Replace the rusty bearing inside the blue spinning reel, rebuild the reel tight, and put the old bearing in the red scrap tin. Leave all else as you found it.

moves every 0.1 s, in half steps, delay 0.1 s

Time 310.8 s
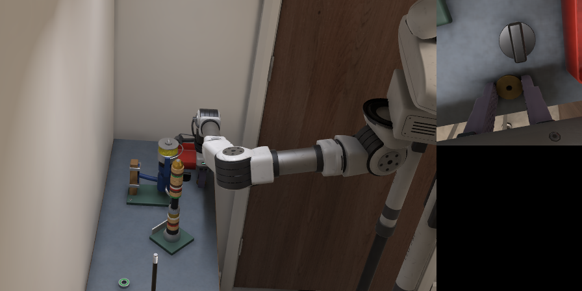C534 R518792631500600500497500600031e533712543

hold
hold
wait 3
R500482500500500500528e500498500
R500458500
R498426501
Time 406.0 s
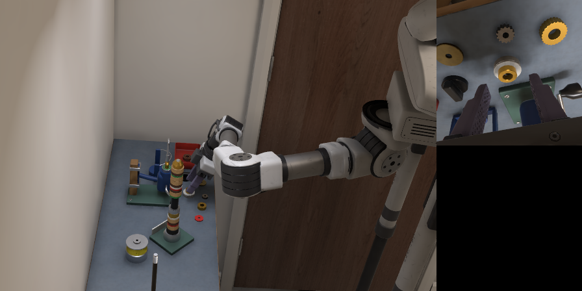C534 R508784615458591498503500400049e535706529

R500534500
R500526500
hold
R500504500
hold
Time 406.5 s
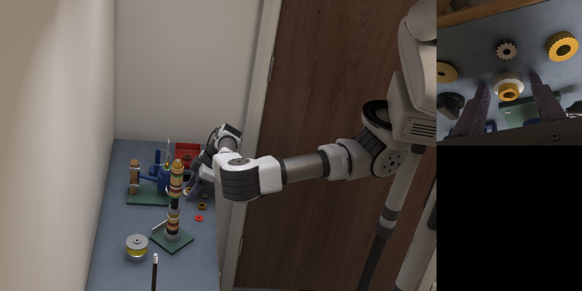C534 R508791615458591498503500400049e536710529

R500500500500500500460
R500500500500500500460
R500500500500500500460
hold
R500500500500500500464
hold
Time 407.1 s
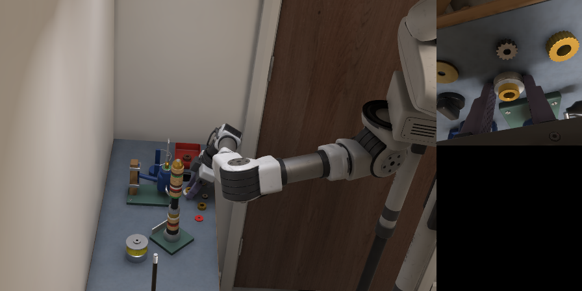C534 R508791615458591498503500400035e536710529

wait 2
R500484500
R500464500
R500444500
R500428500
R497418499
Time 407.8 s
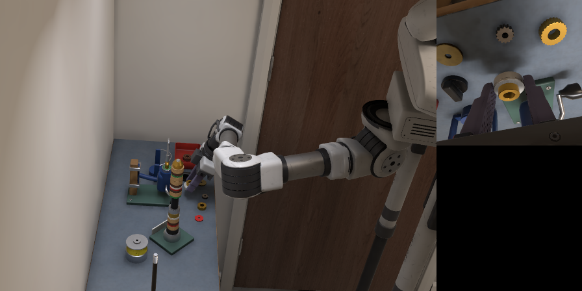C534 R508782615458591499503500400035e536707528

R498416501
R497416499
R495416498
R492416497
R488418499
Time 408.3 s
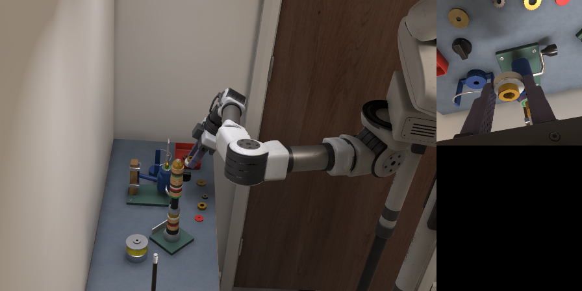C534 R507759615458591499503500400035e536695526

R485418496
R479418494
R471420492
R466428490
R457442485
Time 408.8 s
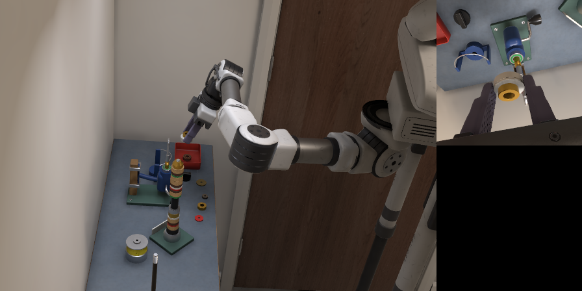C534 R502737613458591499503500400035e539684524

R453460485
R454484487
R461508488
R476526492
R492534497
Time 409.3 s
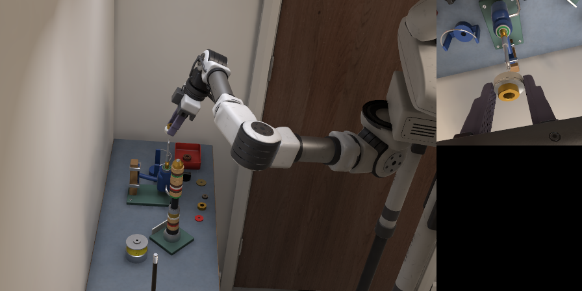C534 R491732610458591498503500400035e540681523

R498532501
R500524500
R500512500
hold
hold
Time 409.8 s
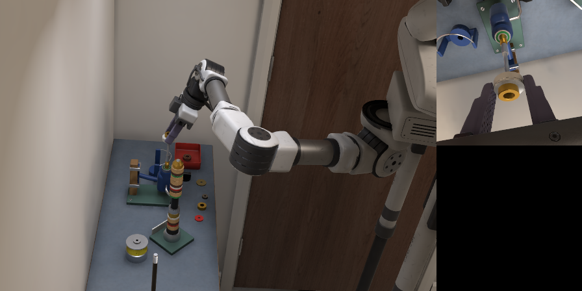C534 R490738610458591498503500400035e539684523

R500520500
R500540500
R502548499
R502546499
R500544500
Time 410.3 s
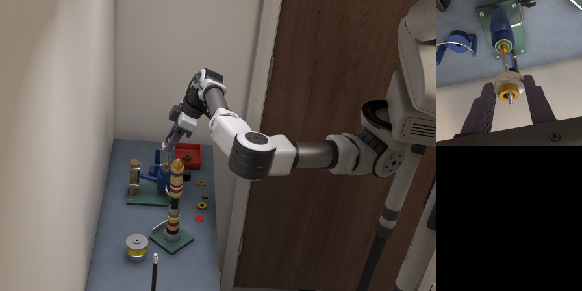C534 R490746610458591498503500400035e538688523

R500540500
R500534500
R500528500
R501516502
hold
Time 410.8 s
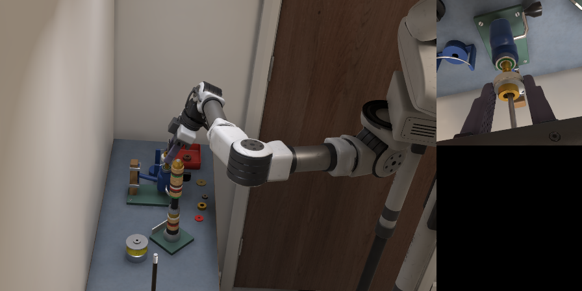C534 R490756610458591498503500400035e538693523

hold
hold
R499518498
R500536500
R500542500
R500536500
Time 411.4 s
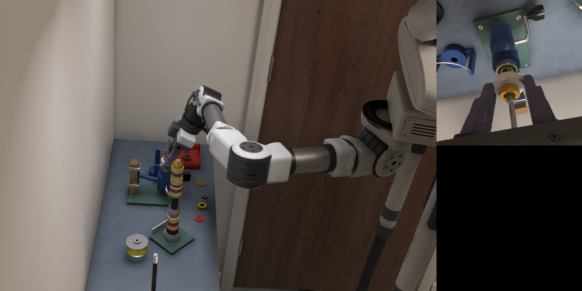C534 R490759610458591498503500400035e537695523

R500526500
R500514500500500500514
R500506500
hold
hold
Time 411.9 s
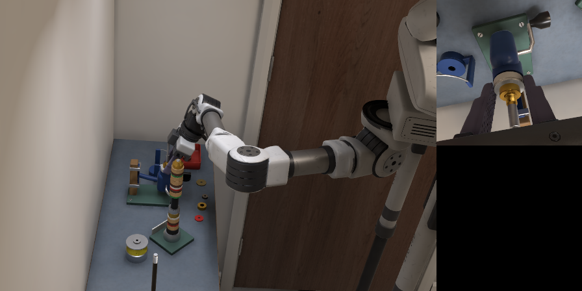C534 R490765610457590498503500400035e537698524

hold
hold
hold
hold
R500478500
R500454500
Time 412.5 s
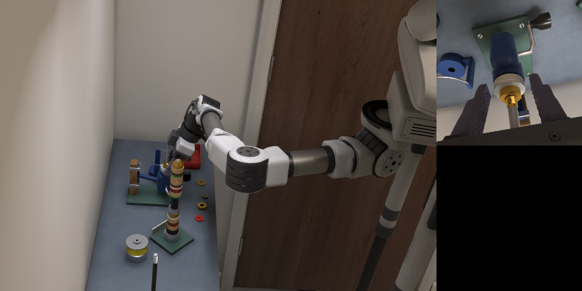C534 R490765610458591498503500400049e537698524

R500430500
R500416500
R497408499
R498410501502500499540
R499420503502506499540
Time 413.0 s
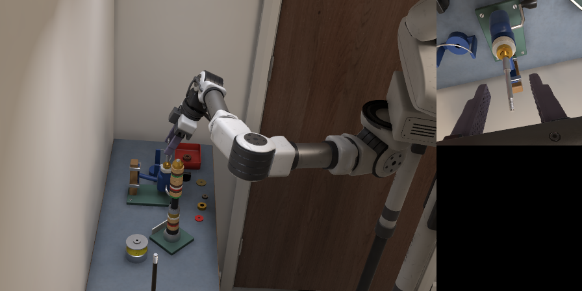C534 R490744610458591498503500400049e538689523

R499434507499516498540
R494460516499540494540
R493484528497566490540
R494504529497580488533
R497514530497584488500
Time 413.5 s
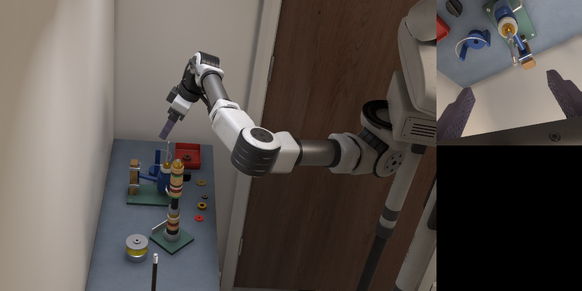C534 R490732614465593512467499406096e540684521

R497518530496584491500
R496520529494584492500
R495524527490586494500
R497526526488586494500
R497530526489584496500
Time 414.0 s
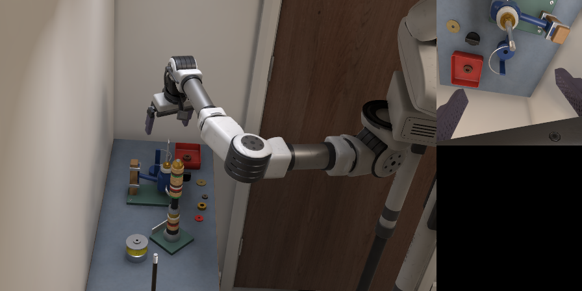C534 R488738622488596524410500457108e537692525

R496530524490584498500
R495532522488586499500
R494532521487586502500
R493534521488584503500
R492536520489584505500
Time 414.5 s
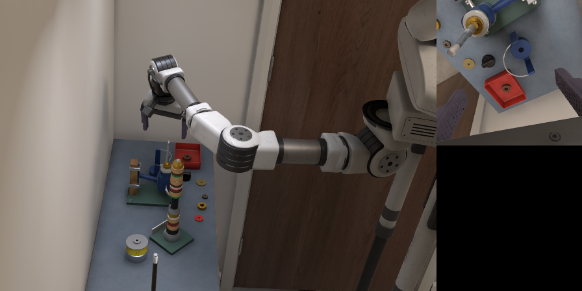C534 R487746628506599516406500533108e532696540

R490538520490584507500
R490542520491584509500
R488546521494586510500
R488550521496584511500
R488558521496578511500
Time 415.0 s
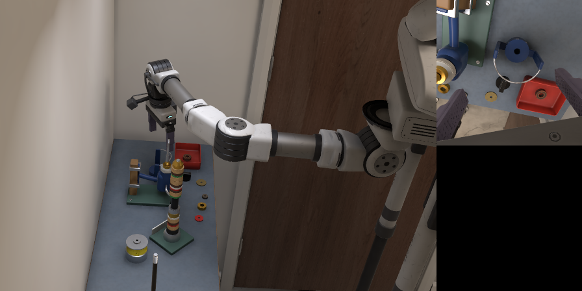C534 R484757634506600503457500590108e531700555

R490564520498568510500
R493552512499544507500
R497536504
R500516500
R502504499500500500500
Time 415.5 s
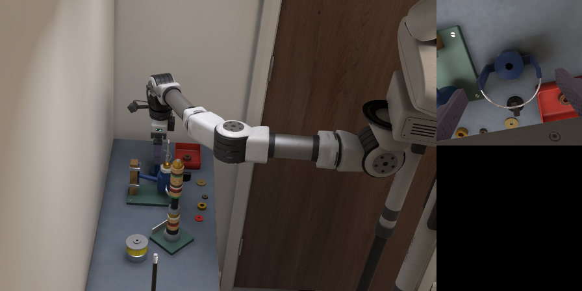C534 R483770637500600500497500600108e531705560

R500500500
R500500500
R500502500
R500516500
R500532500
R500536500
